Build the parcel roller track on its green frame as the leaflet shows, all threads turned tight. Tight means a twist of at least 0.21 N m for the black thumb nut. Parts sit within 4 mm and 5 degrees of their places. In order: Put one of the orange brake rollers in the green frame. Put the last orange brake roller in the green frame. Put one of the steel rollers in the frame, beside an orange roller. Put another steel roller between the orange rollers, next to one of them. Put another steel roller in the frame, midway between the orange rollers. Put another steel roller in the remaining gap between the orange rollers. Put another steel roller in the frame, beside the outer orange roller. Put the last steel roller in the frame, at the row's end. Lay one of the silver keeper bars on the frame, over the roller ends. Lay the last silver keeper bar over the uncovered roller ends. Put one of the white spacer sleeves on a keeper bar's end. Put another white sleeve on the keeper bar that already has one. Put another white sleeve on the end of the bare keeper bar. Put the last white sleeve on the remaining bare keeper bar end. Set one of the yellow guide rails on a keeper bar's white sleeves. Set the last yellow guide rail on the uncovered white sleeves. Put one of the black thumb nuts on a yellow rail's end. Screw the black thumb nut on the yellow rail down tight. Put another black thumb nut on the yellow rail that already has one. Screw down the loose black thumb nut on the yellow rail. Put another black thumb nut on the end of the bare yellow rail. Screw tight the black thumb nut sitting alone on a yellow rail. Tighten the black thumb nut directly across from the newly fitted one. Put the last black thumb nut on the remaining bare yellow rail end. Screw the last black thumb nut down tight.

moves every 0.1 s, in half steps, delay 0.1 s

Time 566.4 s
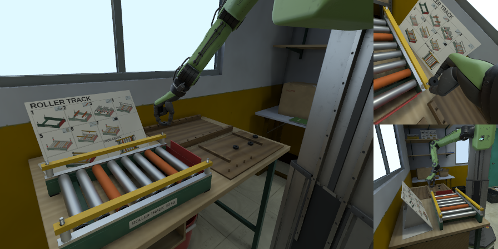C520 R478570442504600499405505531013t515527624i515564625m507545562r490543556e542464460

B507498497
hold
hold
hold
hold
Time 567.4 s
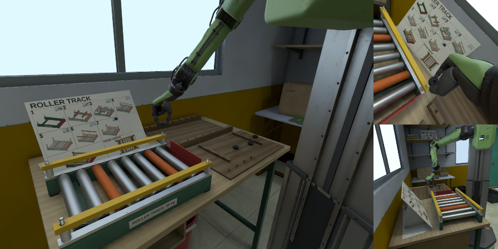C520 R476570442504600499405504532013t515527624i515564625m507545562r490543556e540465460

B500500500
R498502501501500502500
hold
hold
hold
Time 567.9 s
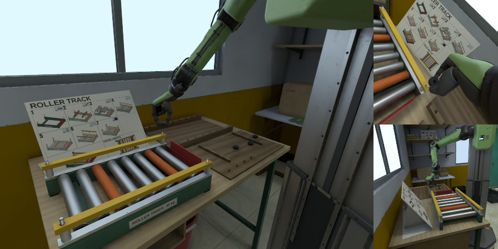C520 R476570443503600499405503532013t515527624i515564625m507545562r490543556e541466460

R499500498
hold
hold
R502500499
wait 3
R501504502
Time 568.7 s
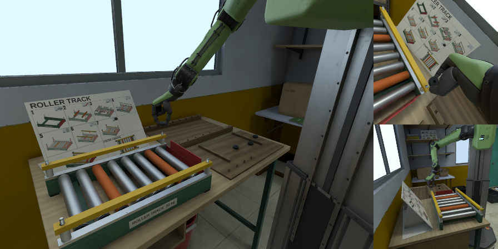C520 R476570443503600499405503532013t515527624i515564625m507545562r490543556e541466459

R502510504501500502500
R502516504500500504500
R501518502500500504500
R502520499502500504500
R500520496502500504500
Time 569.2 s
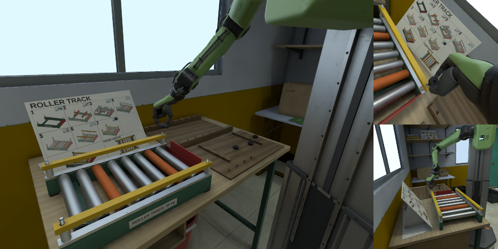C520 R477574443501600500405501532013t515527624i515564625m507545562r490543556e547472458

R501520497
R501518497499500503500
R499514498
R500510500501500502500
R500506500
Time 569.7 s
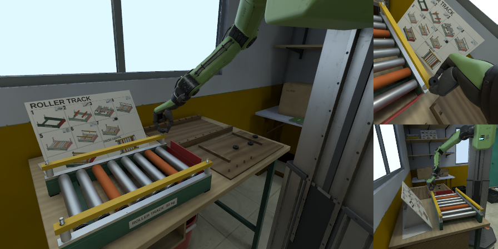C520 R477578443499600500405499532013t515527624i515564625m507545562r490543556e553481454

hold
hold
hold
R500504500
R499508498
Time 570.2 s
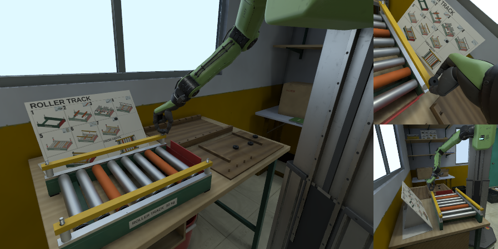C520 R477579443498600500405498532013t515527624i515564625m507545562r490543556e554482453

R499508498
R500504500
hold
R500504500
R498500501
hold
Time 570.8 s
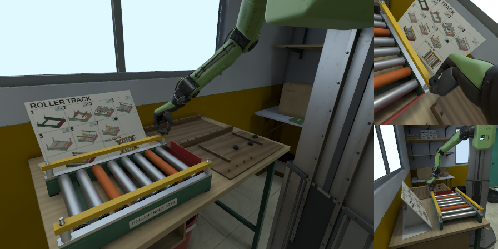C520 R477580443498600500405498532013t515527624i515564625m507545562r490543556e555484452

hold
hold
R500500500
hold
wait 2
Rt502513497i502488497
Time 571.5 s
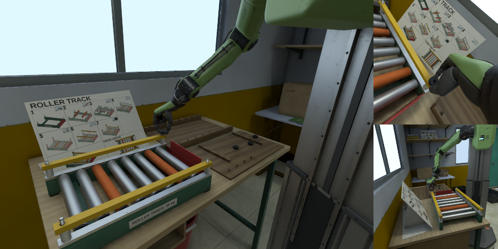C520 R477579443498600500405498532013t515527624i515565625m507545562r490543556e554484452

Rt501506499i501494499
Rt500499500i500500499
Rt500498500i500501500
Rt500497500i500502500
Rt500496500i500503500
Rt500495500i500506500m500499503r500499503
Rm500498507r500498506
Ri500504500m500499509r500498508
hold
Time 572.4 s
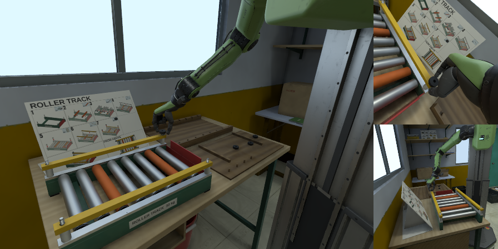C520 R477580443498600500405498532022t515521624i515572625m507544566r490541559e554484452

Rm500500505r500500504
hold
hold
R503500501r500500501
R514496506500500496500
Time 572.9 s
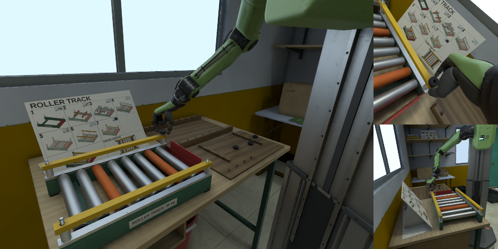C520 R477580443498600500405498532024t515520624i515574625m507543574r490541565e554484452

R526494511499500494500
R527496508498500492500
R526498502496500493500
R525498496497500495500
R523498492499500494500
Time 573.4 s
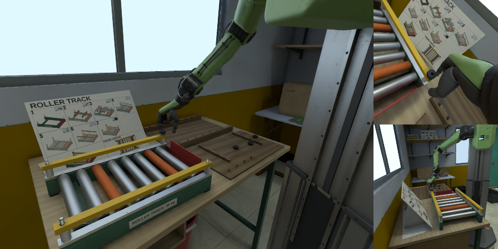C520 R483579444504600498405504532026t515520624i515577625m507543574r490541566e553477456

R520498487i501495500
R517498480498500496500i502494500
R511498474i502493500
R504498469498498501500i503491500
R493498465499496503500i503492500
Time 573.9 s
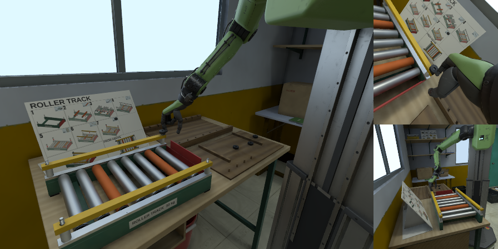C520 R487579442507600498406507534025t515520624i514575625m507543574r490541566e553475456

R486498469500496504500i502498500
R479500482502498504500i501504501
R477502492502498504500i500507501
R478502501500500504500i500509501
R480502509502500504500i499511501
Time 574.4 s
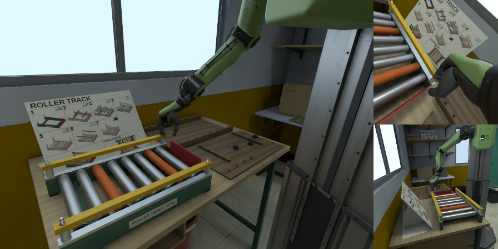C520 R483579436503600499405503532019t515520624i517564624m507543574r490541566e556481453

R480502517502500504500i498513502
R484502525i498515502
R491504530503502501500i498513501
R499504532502502499500i497508500
R507500526i497502500
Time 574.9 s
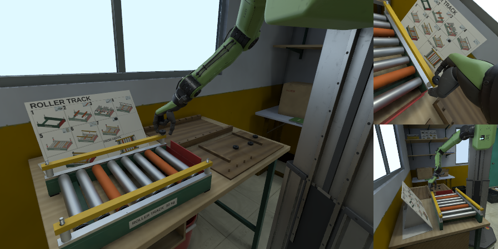C520 R479579441501600500405501532027t515520624i516580626m507543574r490541566e555482453

R511498517499500498500i499495500
R515498510498500496500i501493499
R518498504499500494500
R521500500499500494500i501497500
R522500495497500495500i501495500
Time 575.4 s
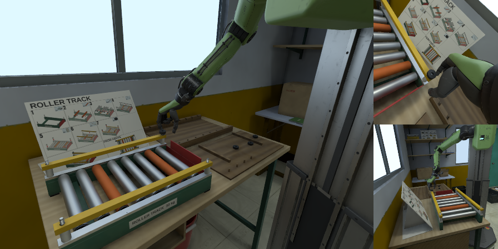C520 R483579444504600499406504533026t515520624i515578625m507543574r490541566e553477456

R520498487498500496500i501493500
R517498480
R510498472i501492499
R502498470i502492499
R494498467
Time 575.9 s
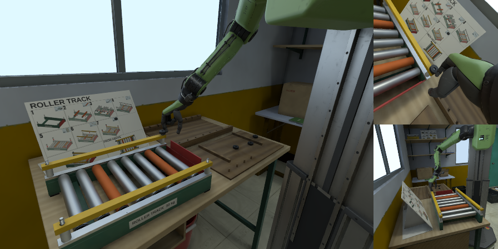C520 R487579442507600498406507534023t515520624i514571625m507543574r490541566e554476456

R486498474500498504500
R480500483502498504500i501504501
R479502491502498504500i501507502
R477502499500500504500i500510502
R477502508500500504500i499512502
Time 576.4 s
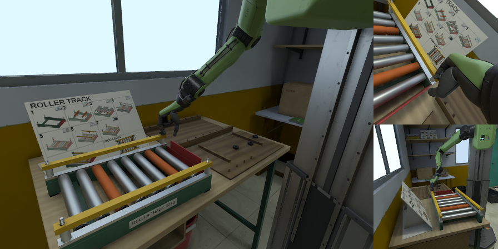C520 R483579436503600499405503533019t515520624i517564624m507543574r490541566e556481453

R479502516502500504500i498514502
R484504525504500503500i498516502
R491504530i498514501
R499502532i498508500
R506500524499502498500i498500500
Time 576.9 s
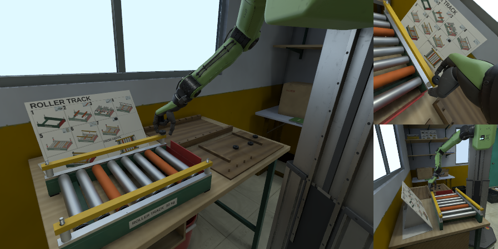C520 R479579441500600500405500532027t515520624i516580626m507543574r490541566e555483453

R510498515499500498500i499494500
R515498508500500496500i500493499
R519498506499500494500
R521500500497500495500i501496499
R522500495497500495500
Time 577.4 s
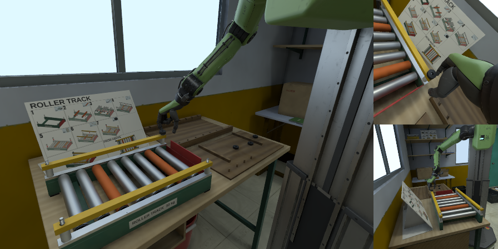C520 R483579444504600499405504532026t515520624i514578625m507543574r490541566e553477455

R520498487i501493500
R517498480499500498500i501493500
R511498474i502493500
R502498470i502493500
R492498468i502495500
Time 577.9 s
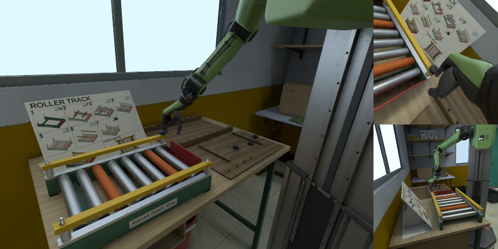C520 R487579442506600498406507534022t515520624i514571625m507543574r490541566e554476456

R486500474502498504500i502501500
R482502483502498504500i501505501
R479502491500498504500i500508501
R478502501500498504500i499510502
R477502508502500504500i499512502
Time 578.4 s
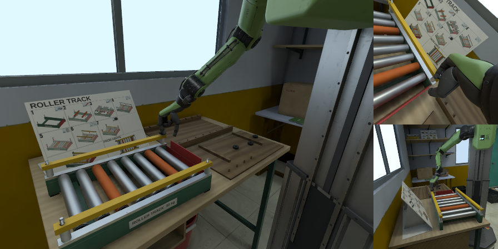C520 R483579436503600499405503532019t515520624i517565624m507543574r490541566e557482453

R478502518502500504500i498514502
R484502525i498515501
R491502530503502501500i498512500
R497502529i497505500
R500500516i498499500
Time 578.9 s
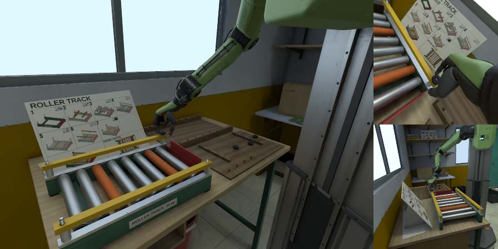C520 R479579441500600500405500532027t515520624i516581626m507543574r490541566e555483453

Ri500494500
Ri501493499
hold
Ri501496500
Ri501496500
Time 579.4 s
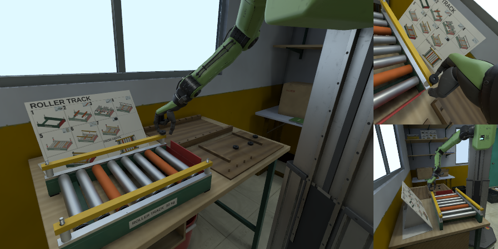C520 R479579442500600500405500533025t515520624i515576625m507543574r490541566e554482453

R505500502
R509500509499500498500i500495499
R516498512498500496500
R522500511499500494500
R522500504499500494500i500494500
